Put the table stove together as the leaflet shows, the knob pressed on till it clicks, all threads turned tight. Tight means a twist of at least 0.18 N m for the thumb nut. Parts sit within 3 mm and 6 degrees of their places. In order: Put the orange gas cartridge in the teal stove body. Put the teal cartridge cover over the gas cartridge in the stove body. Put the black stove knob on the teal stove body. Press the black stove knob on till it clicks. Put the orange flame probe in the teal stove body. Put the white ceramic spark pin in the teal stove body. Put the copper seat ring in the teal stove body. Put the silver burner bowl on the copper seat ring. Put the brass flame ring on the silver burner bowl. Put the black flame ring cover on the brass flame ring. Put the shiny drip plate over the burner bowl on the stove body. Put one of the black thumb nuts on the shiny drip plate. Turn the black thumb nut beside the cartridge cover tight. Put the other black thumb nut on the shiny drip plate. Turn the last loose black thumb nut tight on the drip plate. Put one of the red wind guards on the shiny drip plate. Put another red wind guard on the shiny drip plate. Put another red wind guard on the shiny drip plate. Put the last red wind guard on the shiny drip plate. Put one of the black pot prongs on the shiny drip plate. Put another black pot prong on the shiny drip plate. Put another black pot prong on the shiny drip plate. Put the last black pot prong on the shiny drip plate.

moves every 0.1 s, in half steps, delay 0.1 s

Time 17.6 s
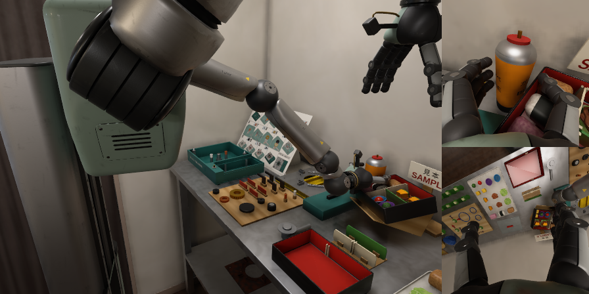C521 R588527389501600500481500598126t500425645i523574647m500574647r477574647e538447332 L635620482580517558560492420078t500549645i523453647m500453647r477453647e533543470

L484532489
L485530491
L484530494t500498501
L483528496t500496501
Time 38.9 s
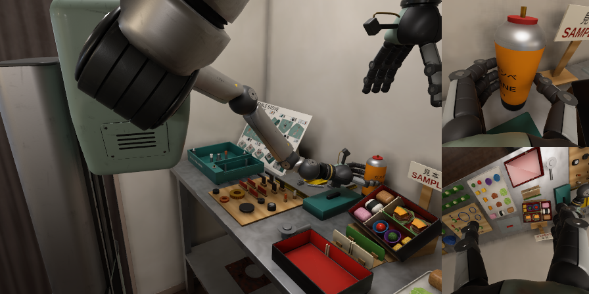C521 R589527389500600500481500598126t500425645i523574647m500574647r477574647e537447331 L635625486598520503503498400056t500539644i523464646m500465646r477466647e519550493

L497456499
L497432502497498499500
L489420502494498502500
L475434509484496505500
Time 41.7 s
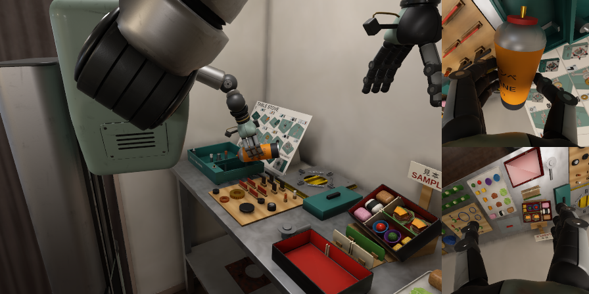C521 R589527390500600500481500598126t500425645i523574647m500574647r477574647e537447331 L534615543534594509499491600056t500539644i523464646m500465646r477466647e442513535

L428508537484438515500
L446510527489452512500
L463512517493468507500
L478508507498484504500
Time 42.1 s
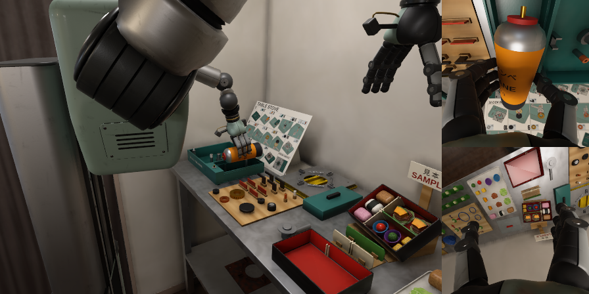C521 R589527390500600500481500598126t500425645i523574647m500574647r477574647e537447331 L521618550520598509459500591056t500539644i523464646m500465646r477466647e440512535

hold
hold
hold
hold
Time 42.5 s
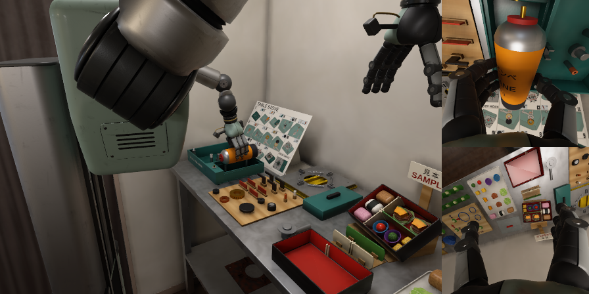C521 R589527390500600500481500598126t500425645i523574647m500574647r477574647e537447331 L519619551519598509455500589056t500539644i523464646m500465646r477466647e440512535

hold
L502496496
hold
hold
hold
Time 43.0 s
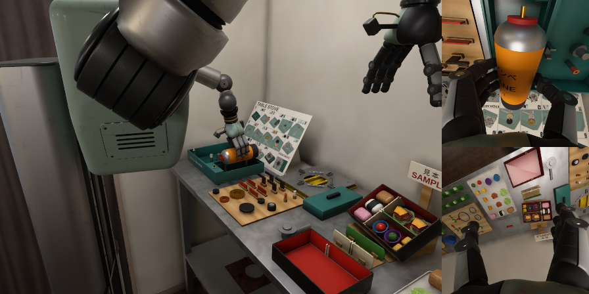C521 R589527390500600500481500598126t500425645i523574647m500574647r477574647e537447331 L519619551519598509455500589056t500539644i523464646m500465646r477466647e441512535

L497512492
L499528487499498498500
L498536489
L498530494501500497500
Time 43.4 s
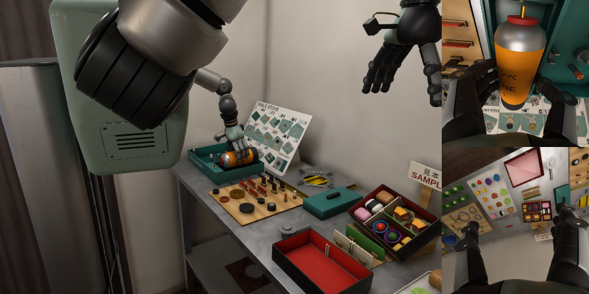C521 R589527390500600500481500598126t500425645i523574647m500574647r477574647e537447331 L519624550519598509454501589056t500539644i523464646m500465646r477466647e442513535

L498516497
hold
hold
hold
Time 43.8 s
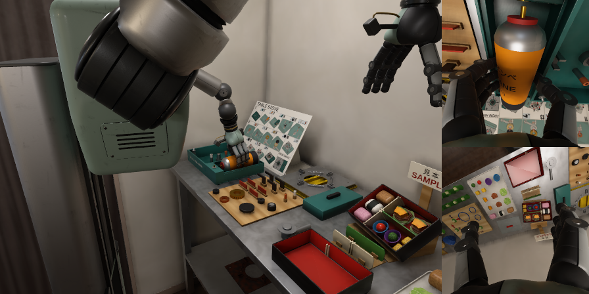C521 R589527390500600500481501598126t500425645i523574647m500574647r477574647e537447331 L519628550520598509454501589056t500539644i523464646m500465646r477466647e444514535

L499496498
L499500498
L498506497
L498508497
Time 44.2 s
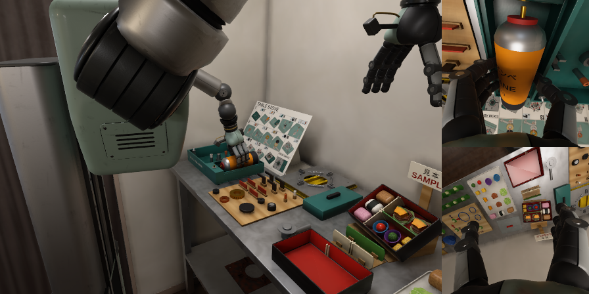C521 R589527390500600500481500598126t500425645i523574647m500574647r477574647e537447331 L520629550520598509454501589056t500539644i523464646m500465646r477466647e444514535

L498506497
L498506497
L498506497
L499506498
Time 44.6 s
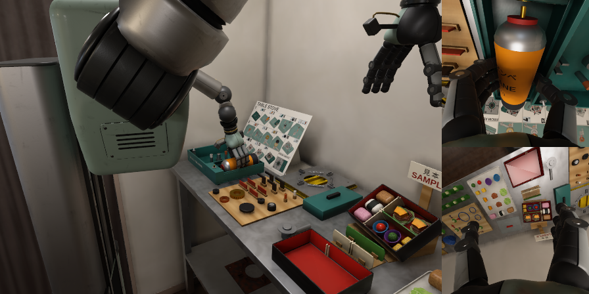C521 R589527390500600500481500598126t500425645i523574647m500574647r477574647e537447331 L519631550520598509454501589056t500539644i523464646m500465646r477466647e445515535

L498496497
L498494497
hold
hold
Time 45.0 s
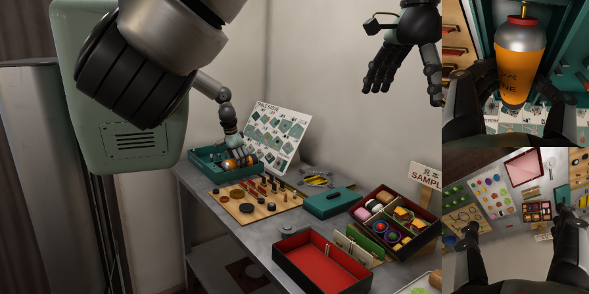C521 R589527390500600500481500598126t500425645i523574647m500574647r477574647e537447331 L519631550520598509455501589056t500539644i523464646m500465646r477466647e445515535

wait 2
L499494498t500465490i500519496m500519496r500519495
L499494498500500500500t500485498i500508499m500508499r500508499
Lt500501500i500500501m500500501r500499500
Li500499500m500499500
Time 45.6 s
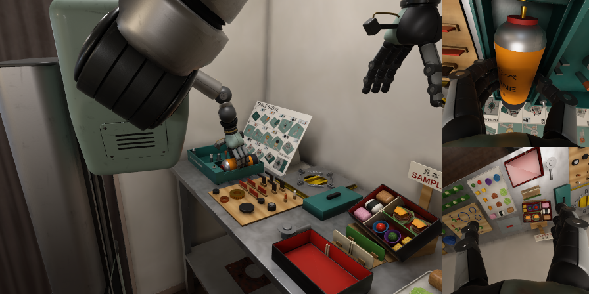C521 R589527390500600500481500598126t500425645i523574647m500574647r477574647e537447331 L520631550520598509455501589058t500540645i523464647m500464647r477466647e445515535

Lr500499500
Lt500501500i500499500m500499500r500499500
Lt500502500i500498500m500497500r500497500
Lt500503500i500498500
hold
L498494497t500503500i500497500
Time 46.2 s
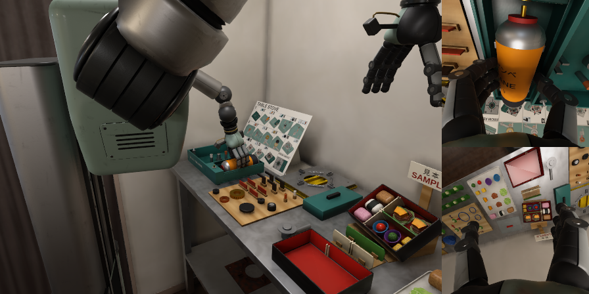C521 R589527389500600500481500598126t500425645i523574647m500574647r477574647e537447331 L520631550520598509455501589061t500541645i523463647m500462647r477463647e445515535

L498480497t500504500
L498460497i500497500
L501442494t500501500i500499500m500499500r500499500
L505434490t500498500r500497500
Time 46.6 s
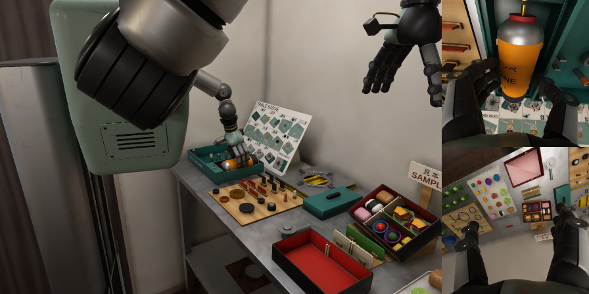C521 R589527390500600500481501598126t500425645i523574647m500574647r477574647e537447331 L520625549520598509455501589065t500544645i523460647m500461647r477463647e442513535

L521448477499500503500
L538470463498500504500
L561488444498500504500
L578500429499500506500
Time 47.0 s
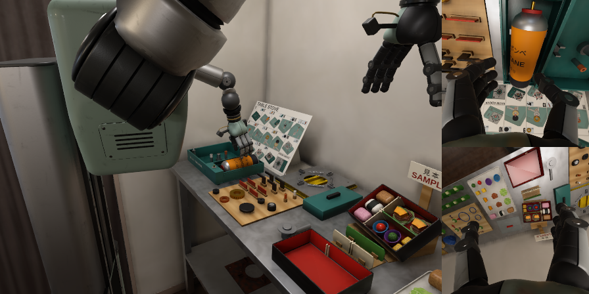C521 R588527389501600500481500598126t500425645i523574647m500574647r477574647e537447331 L526616544518598508454501589064t500543645i523460647m500461647r477460647e448514536

L587504420497500507500
L589504417497500507500
L590506414499500506500e620522483
L588510415499500506500e623516473
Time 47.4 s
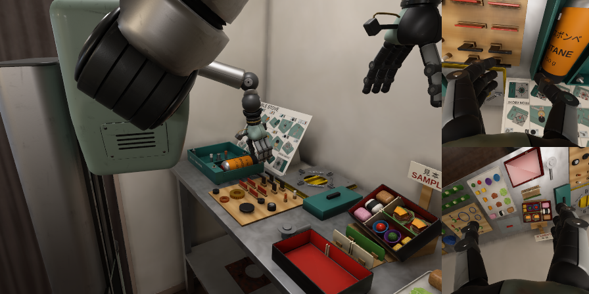C521 R589528390500600500481501598126t500425645i523574647m500574647r477574647e537447331 L542617529514599506454501589064t500542645i523460647m500461647r477460647e464518535

L589510417497500507500
L589510417497500507500
L590510414497500507500
L588510415499502506500
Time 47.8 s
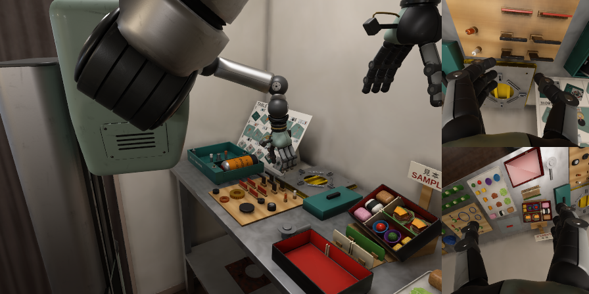C521 R589527389501600500481500598126t500425645i523574647m500574647r477574647e537447331 L564621509508600504454500589064t500542645i523460647m500461647r477460647e496523525

L589510417498502504500
L589510417498500504500
L588508415499500506500
L586508419499500506500
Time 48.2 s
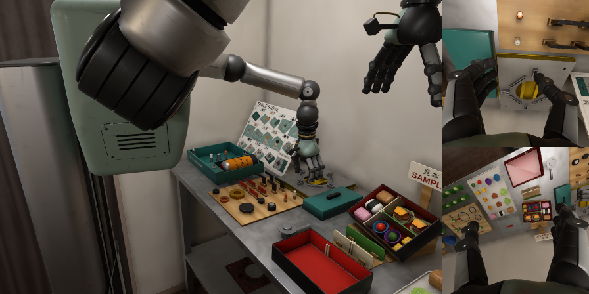C521 R589527390501600500481501598126t500425645i523574647m500574647r477574647e537447331 L584624490504600502455500589064t500542645i523460647m500461647r477460647e518526507

L577510427498500504500
L560512442499500503500
L538518463
L515520483500500500500
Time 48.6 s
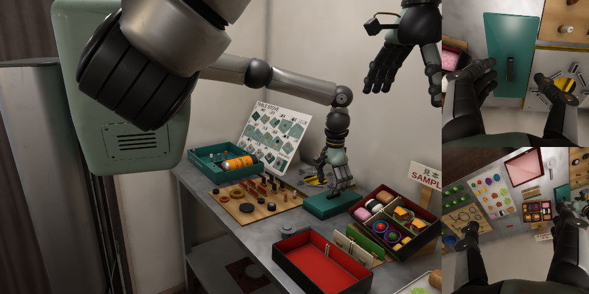C521 R589528389500600500481500598126t500425645i523574647m500574647r477574647e537447331 L600627476500600500455500589064t500542645i523460647m500461647r477460647e532529484

L501514497
hold
L497498499
hold
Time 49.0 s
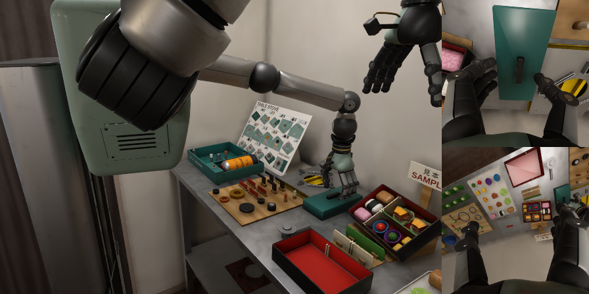C521 R589527389501600500481500598126t500425645i523574647m500574647r477574647e537447331 L601630475500600500455500589064t500542645i523460647m500461647r477460647e533530482

hold
hold
hold
L493498500
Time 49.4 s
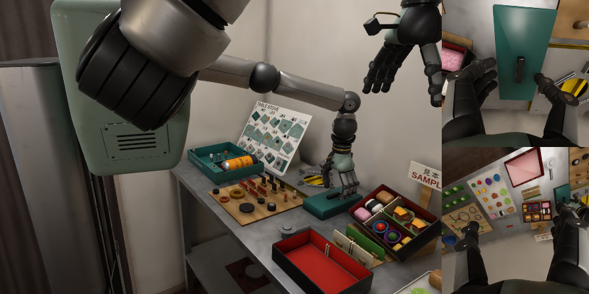C521 R589527389500600500481500598126t500425645i523574647m500574647r477574647e537447331 L601630475500600500455500589064t500542645i523460647m500461647r477460647e533530482

L491498501
hold
hold
hold
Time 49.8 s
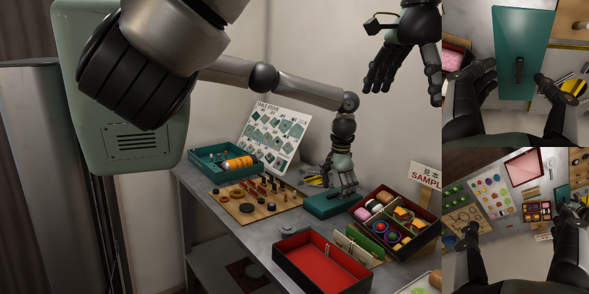C521 R589527389500600500481500598126t500425645i523574647m500574647r477574647e537447331 L601630475500600500455500589064t500542645i523460647m500461647r477460647e533530483

Lt500498500i500502500m500502500r500502500
L496498500t500494500i500505500m500505500r500505500
L494500502t500491500i500509500m500509500r500509500
L495500503t500489500i500511500m500511500r500511500
L497500502t500488500i500512500m500512500r500512500
Lt500488500i500512500m500512500r500512500
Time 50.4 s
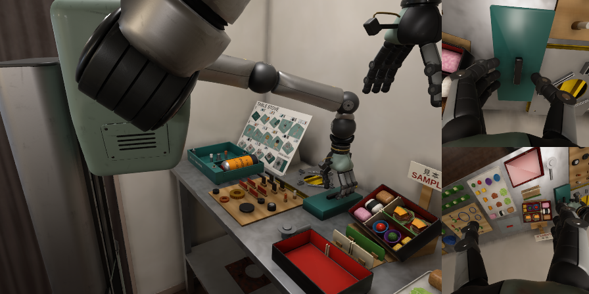C521 R589527389500600500481500598126t500425645i523574647m500574647r477574647e537447331 L601630476500600500455500589046t500534645i523469647m500470647r477469647e532531482

L496500500500498500500t500490500i500505500m500506500r500506500
Lt500495500i500505500m500505500r500506500
L496498500i500501500m500501500r500501500
L496498500t500495499i500504499m500505499r500505499
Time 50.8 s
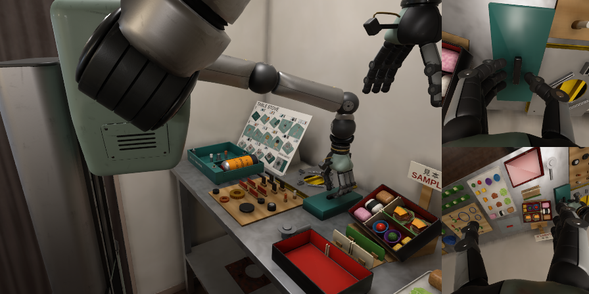C521 R589527389500600500481500598126t500425645i523574647m500574647r477574647e537447331 L601631476500600500454500589028t500524645i523477647m500478647r477478647e533531482

L497500502t500499500i500501500m500501500r500501500
L496502500t500497499i500502499m500502499r500503499
L494508499t500492498i500505499m500504499r500505499
L494514499t500500501i500501500m500499500r500499500
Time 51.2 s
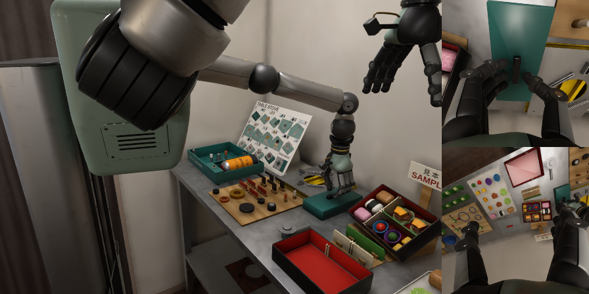C521 R589527389500600500481500598126t500425645i523574647m500574647r477574647e537447331 L601631477500600500454500589023t500522644i523480646m500481646r477481646e533531482

L494516499t500501501
L496512498m500498501r500497501
L496506498
L494500499
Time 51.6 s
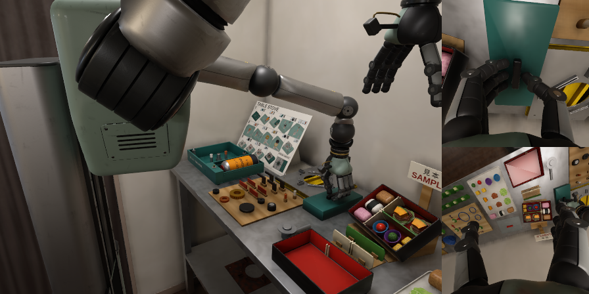C521 R589527389500600500481500598126t500425645i523574647m500574647r477574647e537447331 L601635477500600500454500589023t500521645i523481646m500480647r477480647e533533479

hold
hold
hold
Lm500499500
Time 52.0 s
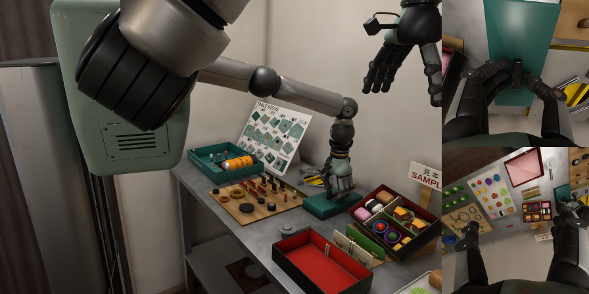C521 R589527389500600500481500598126t500425645i523574647m500574647r477574647e537447331 L601635477500600500454500589023t500521645i523481646m500480647r477480647e533533480

Lt500497500i500502501m500504500r500504500
Lt500495500i500504500m500505500r500505500
Lm500505500r500506500
Lt500495500i500505500m500505500r500506500
Lt500501500i500505500m500505500r500505500
Lt500501500m500505500r500505500
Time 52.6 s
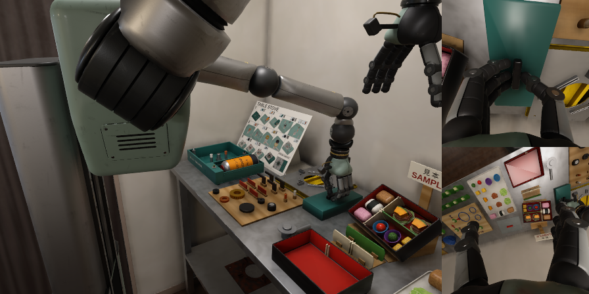C521 R589527389500600500481500598126t500425645i523574647m500574647r477574647e537447331 L601635477500600500454500589013t500517645i523485646m500486647r477486647e533533480

Li500505500m500505500r500506500
Li500505500m500506500r500506500
Li500505500m500500499r500500499
Li500502500m500499499
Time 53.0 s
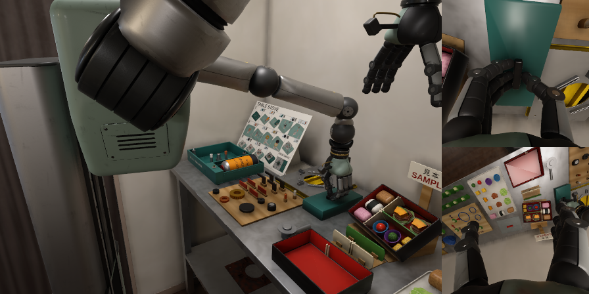C521 R589527389500600500481500598126t500425645i523574647m500574647r477574647e537447331 L601635476500600500454500589011t500519645i523490647m500490647r477490648e533533480

Lt500486495i500506498m500507497r500508497
Lt500473487i500512494m500515494r500516494
Lt500465479i500518490m500520491r500521491
Li500518491
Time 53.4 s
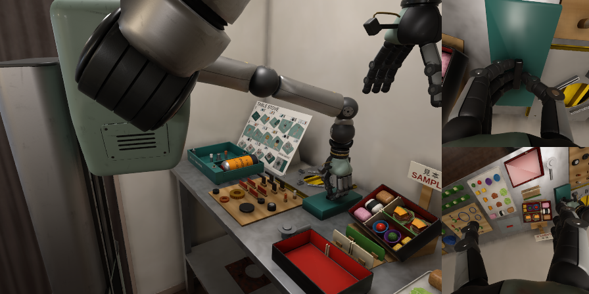C521 R589527389500600500481500598126t500425645i523574647m500574647r477574647e537447331 L601635477500600500454500589008t500517645i523491646m500491646r477491647e533533479

Lt500467480m500519491
hold
hold
L494472499
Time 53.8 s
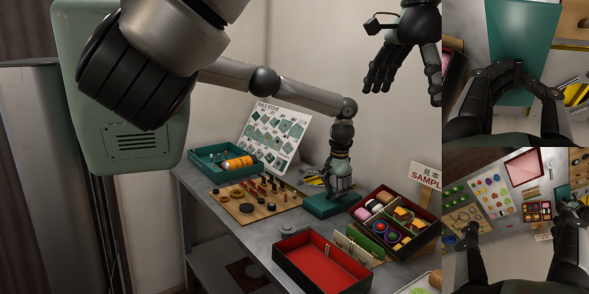C521 R589527389500600500481500598126t500425645i523574647m500574647r477574647e537447331 L601635477500600500454500589007t500517644i523491646m500491646r477491647e533533480

L493446500
L488430508e497454535
L476430515e485446547
L456440535e472444568
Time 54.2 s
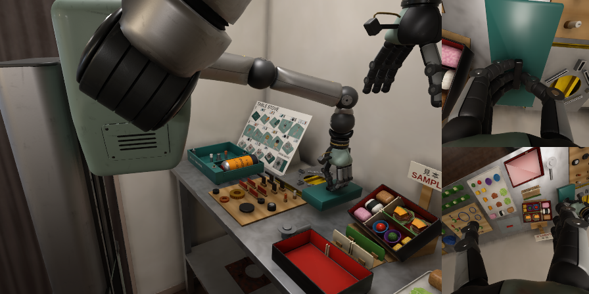C521 R589527389500600500481500598126t500425645i523574647m500574647r477574647e537447331 L599622479500600500454500589007t500516644i523491646m500491646r477491647e530524490

L435458554e457448580
L415464571t500468481r500521490e436456593
L406464579e422468593
L405462582e418470584
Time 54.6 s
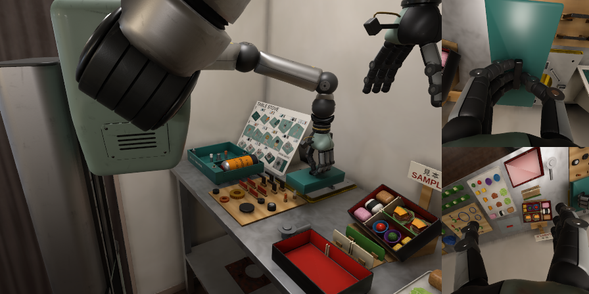C521 R589527389500600500481500598126t500425645i523574647m500574647r477574647e537447331 L582614493500600501454500589007t500516644i523491646m500491646r477491647e516514511

L406460579498500501500e418460572
L406460579e412466563
L410464575e411482555
L416474569e418492543
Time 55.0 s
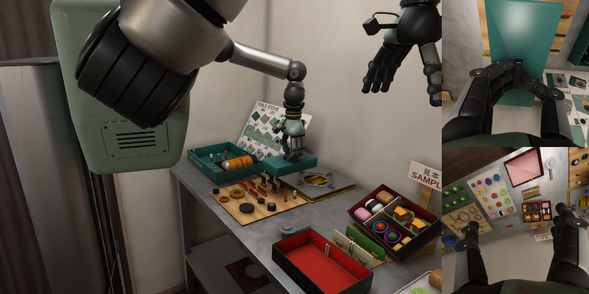C521 R589528389500600500481500598126t500425645i523574647m500574647r477574647e537447331 L563606511501600500454500589007t500516644i523491646m500491646r477491647e495508526

L423484566e426498533
L418496569e425504527
L408504578e413506527
L404504581e410506522
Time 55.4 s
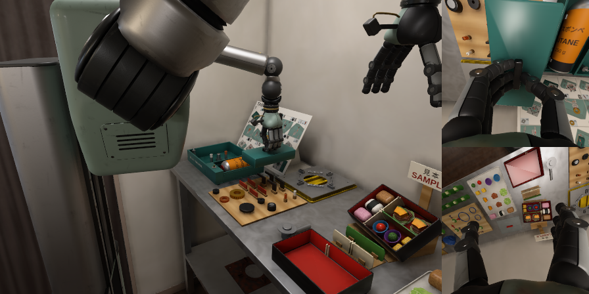C521 R589527389500600500481500598126t500425645i523574647m500574647r477574647e537447331 L545605527500600500454500589007t500516644i523491646m500491646r477491647e476508533

L403504582500498500500
L408504578
L418508569
L438520552501500502500
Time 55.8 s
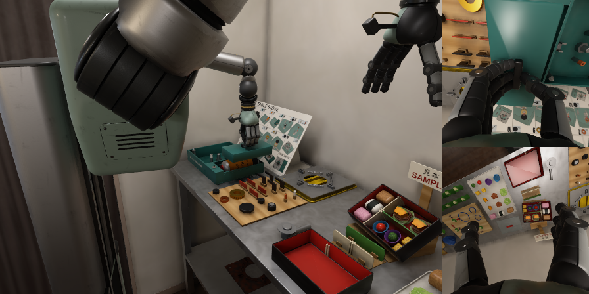C521 R588527390501600500481500598126t500425645i523574647m500574647r477574647e537447331 L525607545501600500454500589007t500516644i523491646m500491646r477491647e456510536

L460530533
L479536516
L492534503
L498520497
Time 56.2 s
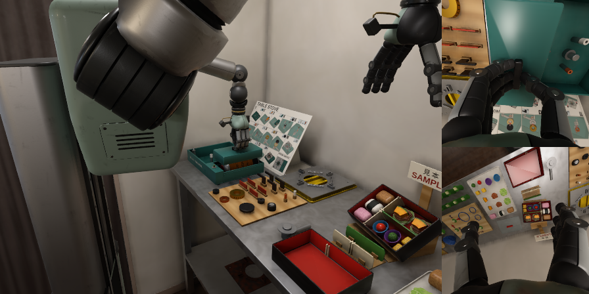C521 R589528389500600500481500598126t500425645i523574647m500574647r477574647e537447331 L520615550500600500454500589007t500516644i523491646m500491646r477491647e454512536

hold
Lt500468482r500521489
hold
hold
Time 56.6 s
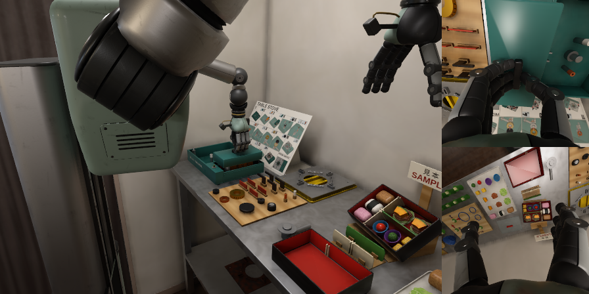C521 R589527389500600500481500598126t500425645i523574647m500574647r477574647e537447331 L520615550500600500454500589007t500516644i523491646m500491646r477491647e454512536

hold
L501496497
L502496496
hold
hold
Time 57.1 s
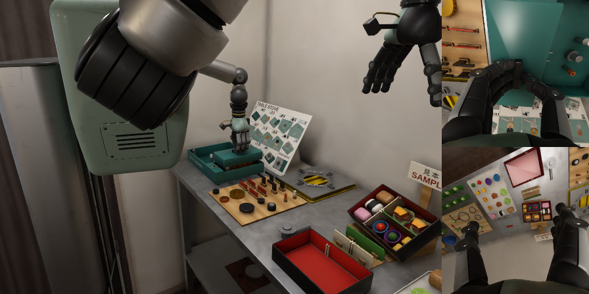C521 R589527390500600500481500598126t500425645i523574647m500574647r477574647e537447331 L521615550500600500454500589007t500516644i523491646m500491646r477491647e455512536

hold
L499500498499500498500
L499504498498502497500
L498506497497502495500
L500508496
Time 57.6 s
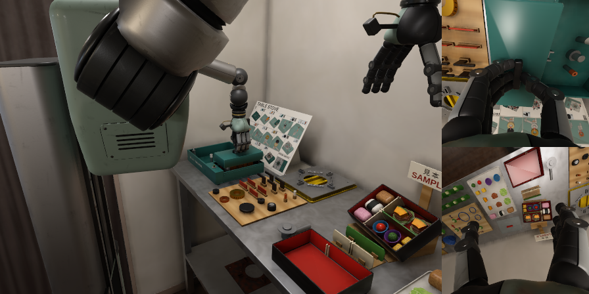C521 R589527390500600500481500598126t500425645i523574647m500574647r477574647e537447331 L521616550501600499454502589007t500516644i523491646m500491646r477491647e454512536

L498508497
L499508498500500500500t500469482m500520490r500522488
L494506499
L490502499
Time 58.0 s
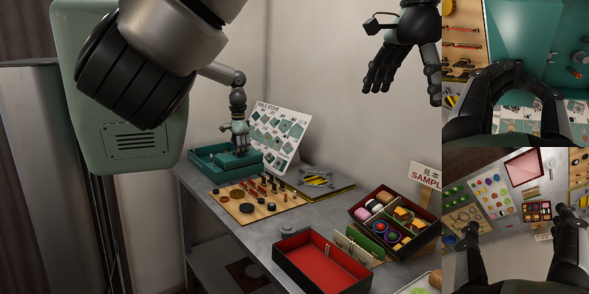C521 R589527390500600500481500598126t500425645i523574647m500574647r477574647e537447331 L521619550502600498454503589007t500516644i523491646m500491646r477492647e455513536

L488500500
L493502500
L496504498
L498506497
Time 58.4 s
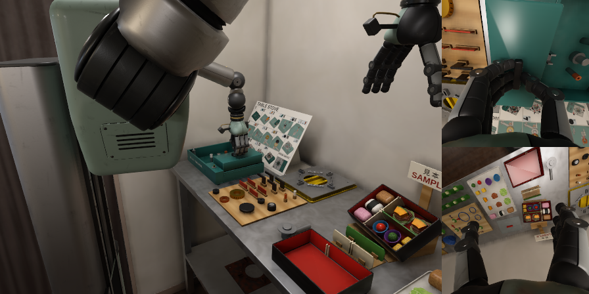C521 R589527389500600500481500598126t500425645i523574647m500574647r477574647e537447331 L520620550503600498455503589007t500516644i523491646m500491646r477492647e454513536

L500506496
L501506497
L499504498
hold
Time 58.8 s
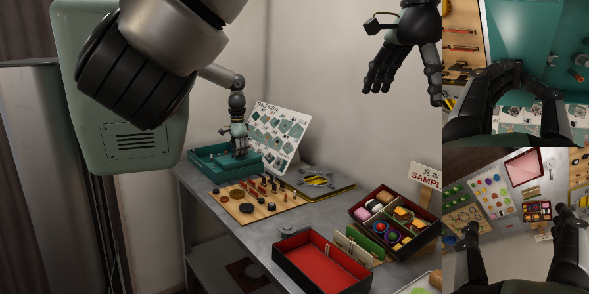C521 R589527390500600500481500598126t500425645i523574647m500574647r477574647e537447331 L520622550502600498455503589007t500516644i523491646m500491646r477492646e455513536

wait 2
Lt500479490i500512495m500513494r500515493
Lt500495498i500503499m500503499r500504499
L498498497t500501500i500499500m500499500r500499500
hold
L499498498i500499500m500499500r500499500
Lt500500499i500499500m500499500r500499500
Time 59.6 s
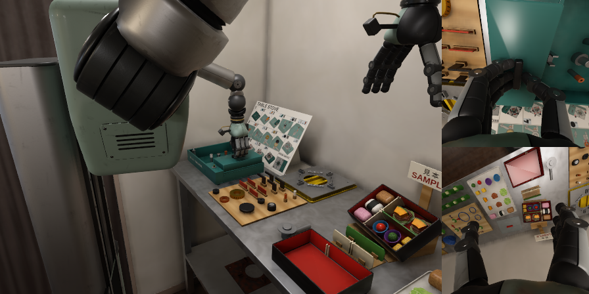C521 R589527390500600500481500598126t500425645i523574647m500574647r477574647e537447331 L520622550502600498454503589012t500519644i523489647m500489647r477489647e455513536

Lt500503500i500496500m500496500r500497500
Lt500506500i500491499m500491499r500492499
Lt500507501i500492500m500492500r500491500
L498496497t500507501r500493500
L498488497t500506500
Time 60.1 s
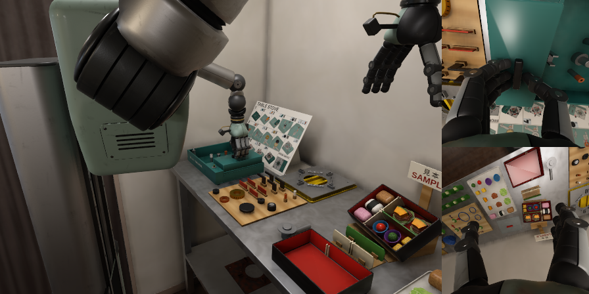C521 R589527389500600500481500598126t500425645i523574647m500574647r477574647e537447331 L520622550502600498454503589023t500523644i523482646m500482646r477482647e455513536

L498480497t500503500r500499500
L499478498t500499500
L499482498t500496500
L499488498t500495500
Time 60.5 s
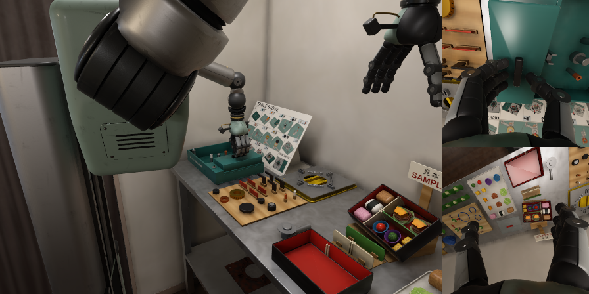C521 R589527390500600500481500598126t500425645i523574647m500574647r477574647e537447331 L520619550502600498454503589028t500527645i523481647m500481646r477480647e454513536

Lt500496500
Lt500497500
hold
L498498497i500499500
Lt500507503i500488503m500492502r500488503
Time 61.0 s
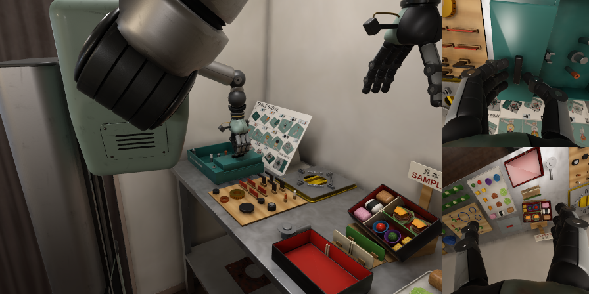C521 R589527390500600500481500598126t500425645i523574647m500574647r477574647e537447331 L520618550502600498454503589023t500522645i523481647m500481646r477480647e454513536

Lt500524506i500461504m500474505r500462503
Lt500539504i500437495m500457503r500437494
Lt500545499i500432482m500454498r500432482
Li500452479m500468495r500451479
